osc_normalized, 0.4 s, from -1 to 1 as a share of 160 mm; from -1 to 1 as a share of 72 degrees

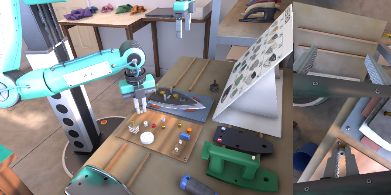R 372 -278 821, 0 0 -100, 92 40 0, 12. L 515 44 987, -1 0 -100, 33 94 0, 91. Base. Camera 528 -794 1254, -20 79 -58, 98 17 -11

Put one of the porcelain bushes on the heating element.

[0.006, 0.006, 0.194, 0.000, 0.000, 0.000, 0.84, 0.000, 0.000, 0.000, 0.000, 0.000, 0.000, -0.66, 0.000, 0.000, 0.000]
